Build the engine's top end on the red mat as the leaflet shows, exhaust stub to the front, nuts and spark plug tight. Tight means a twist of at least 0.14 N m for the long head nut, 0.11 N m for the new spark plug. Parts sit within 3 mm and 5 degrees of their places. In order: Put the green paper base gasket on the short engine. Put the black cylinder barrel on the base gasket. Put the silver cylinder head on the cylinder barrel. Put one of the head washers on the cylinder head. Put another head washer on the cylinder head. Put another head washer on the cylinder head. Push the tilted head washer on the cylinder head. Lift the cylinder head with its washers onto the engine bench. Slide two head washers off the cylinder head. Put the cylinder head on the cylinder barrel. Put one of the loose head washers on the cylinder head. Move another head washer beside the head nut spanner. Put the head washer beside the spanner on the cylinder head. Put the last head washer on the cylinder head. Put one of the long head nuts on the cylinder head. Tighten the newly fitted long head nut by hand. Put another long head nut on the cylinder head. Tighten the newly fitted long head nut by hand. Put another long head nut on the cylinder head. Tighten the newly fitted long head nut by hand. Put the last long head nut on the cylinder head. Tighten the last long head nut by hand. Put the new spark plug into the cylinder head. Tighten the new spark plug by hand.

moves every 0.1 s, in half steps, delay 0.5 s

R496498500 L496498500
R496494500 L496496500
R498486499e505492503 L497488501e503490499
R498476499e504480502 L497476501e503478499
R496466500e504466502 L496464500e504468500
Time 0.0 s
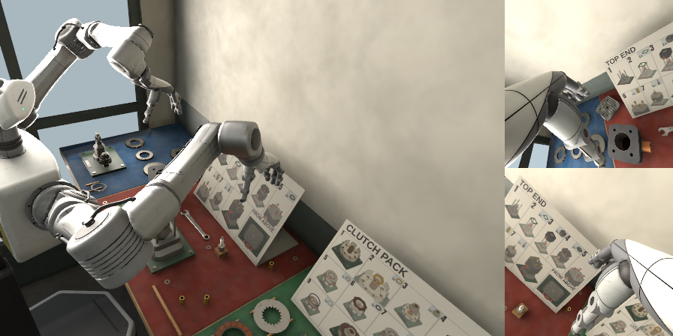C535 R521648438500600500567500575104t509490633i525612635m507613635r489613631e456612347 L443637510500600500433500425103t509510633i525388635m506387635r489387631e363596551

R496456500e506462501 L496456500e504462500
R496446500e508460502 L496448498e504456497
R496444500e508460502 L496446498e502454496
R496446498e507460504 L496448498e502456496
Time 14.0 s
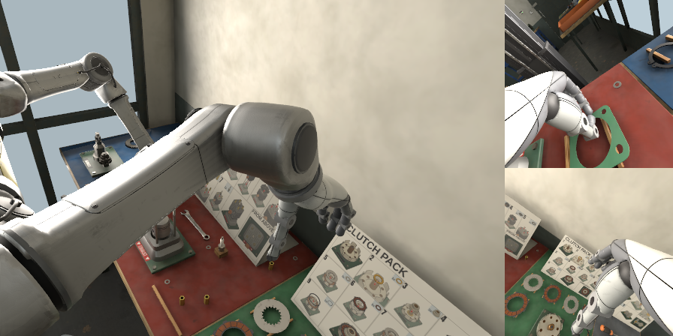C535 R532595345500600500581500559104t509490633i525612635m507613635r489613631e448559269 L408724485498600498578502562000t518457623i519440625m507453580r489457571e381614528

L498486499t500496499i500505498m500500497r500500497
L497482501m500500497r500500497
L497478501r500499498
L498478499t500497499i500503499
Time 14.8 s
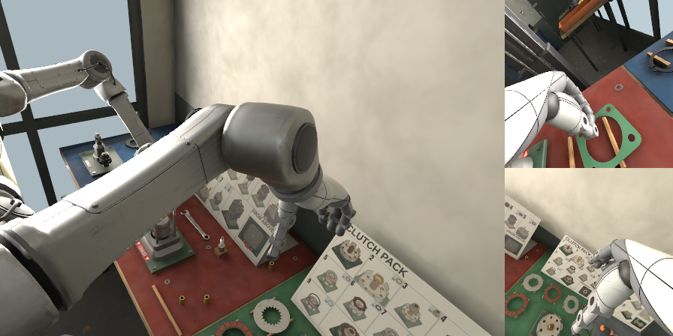C535 R532595345500600500581500559104t509490633i525612635m507613635r489613631e448559269 L408721485498600498578502562000t519456622i519443623m507453573r489457565e381612529

Lt500497499i500502499m500500498
Lm500500501r500500501
Lt500500499i500500499r500501502
Lt499506500i499495500m500499504r500501505
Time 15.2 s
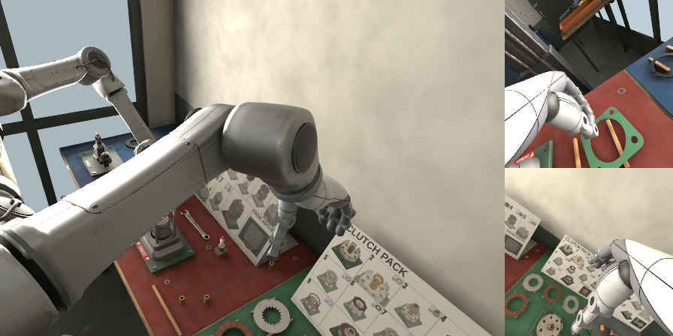C535 R532595345500600500581500559104t509490633i525612635m507613635r489613631e448559269 L408718485498600498578502562000t519455622i520443623m507452571r489455563e380609529

Lt498512500i499489500m500501507r500502507
Lt498513500i498488500m500501507r500501506
Lr500501504
Lt499504500m499500502
Lm499500502
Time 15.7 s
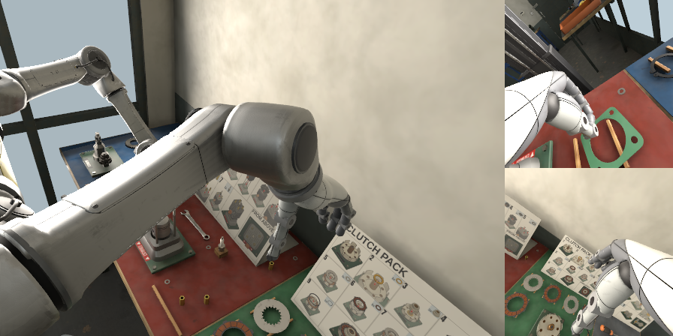C535 R532595345500600500581500559104t509490633i525612635m507613635r489613631e448559269 L408718485498600498578502562000t519457622i519441623m507452572r489455564e380609529

hold
L498492499m500500501
L498480499
L497470501
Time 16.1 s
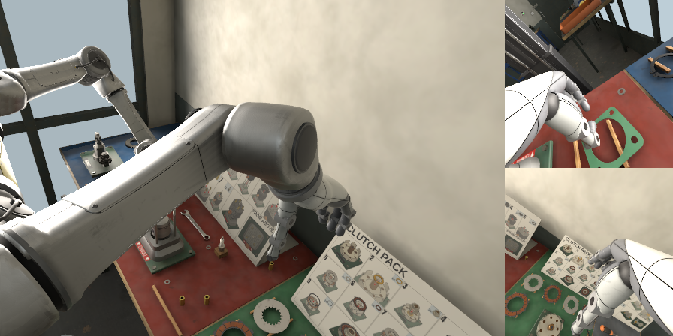C535 R532595345500600500581500559104t509490633i525612635m507613635r489613631e448559269 L408718485498600498578502562011t517469622i518430623m507453578r489457571e380609529

L497470501
L498478499
L498488499
hold
hold
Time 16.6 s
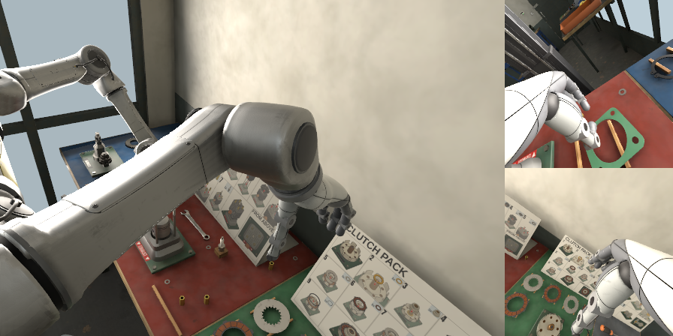C535 R532595345500600500581500559104t509490633i525612635m507613635r489613631e448559269 L408716485498600498578502562012t516469622i518429623m507453580r489457571e379608529

L497500501
L496504500500498500500
L495514502500494500500
L492524503500488500500
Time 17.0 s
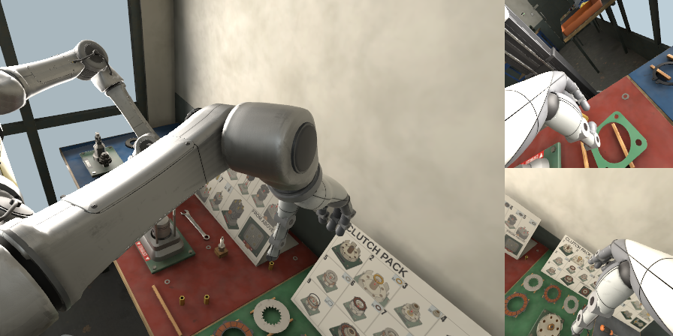C535 R532595345500600500581500559104t509490633i525612635m507613635r489613631e448559269 L408711484498600498578502562012t516469622i518429623m507453580r489457571e378605530

L490536502500484500500e495524502
L489540503500484500500
L492540503500486500500
L493532501501490498500
L496524500501494498500
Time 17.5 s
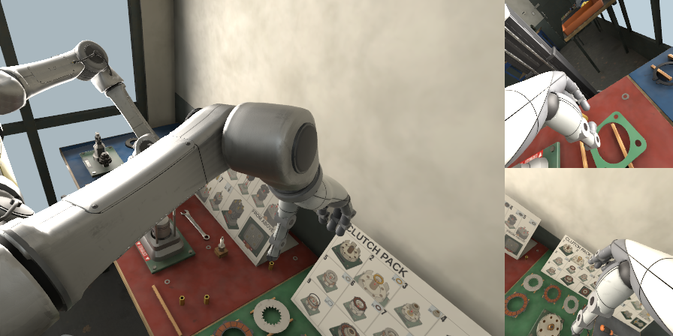C535 R532595345500600500581500559104t509490633i525612635m507613635r489613631e448559269 L408713485498600498576503565012t516469622i518429623m507453580r489457571e377607530

L496516500
L498510499
L498506499
hold
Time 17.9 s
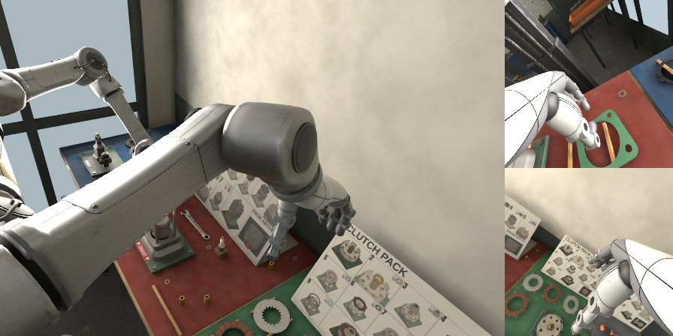C535 R532595345500600500581500559104t509490633i525612635m507613635r489613631e448560269 L406722485497600498569503573012t516469622i518429623m507453580r489457571e376613530

hold
hold
Lt500497499i500502499m500500498r500500499
L497500501i500503499m500500497r500500497
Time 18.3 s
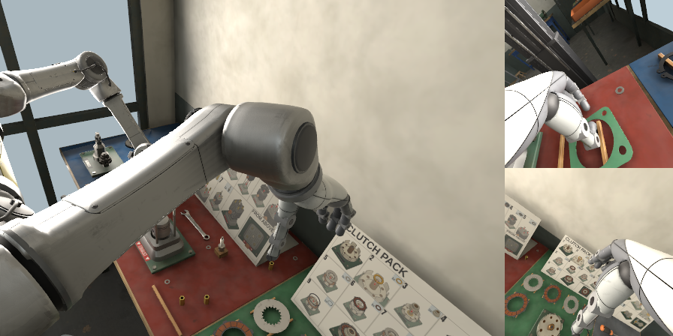C535 R532595345500600500581500559104t509490633i525612635m507613635r489613631e448560269 L406725485498600498568502574012t516469622i518429623m507453580r489457571e376615530

Lt500498500m500500496
Lt500502501i500499501m500500502r500500502
Lm500500502r500500503
hold
Lt500502501m500500502
L497496501
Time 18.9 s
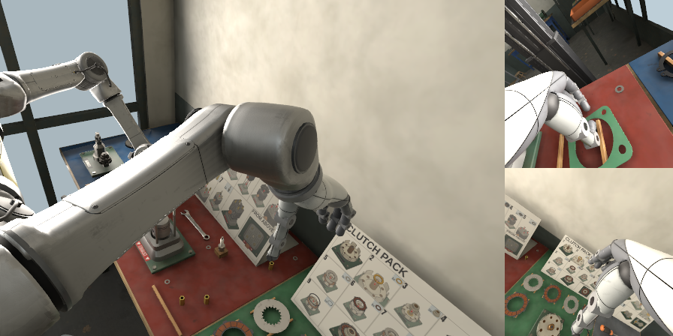C535 R532595345500600500581500559104t509490633i525612635m507613635r489613631e448560269 L406725485498600498568502574009t517467621i518431623m507453578r489457569e376615530

L497492501m500500501
hold
hold
hold
Lt501496500i500503500
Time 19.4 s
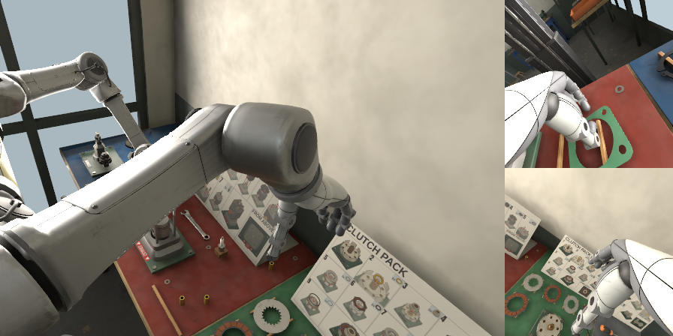C535 R532595345500600500581500559104t509490633i525612635m507613635r489613631e448560269 L406725485498600498568502574010t517468622i518430623m507453579r489457571e376615530

Lt501494500i500505500
hold
Lt501494500i501505500
Lt501494500i501505500
Lt501494500i501505500
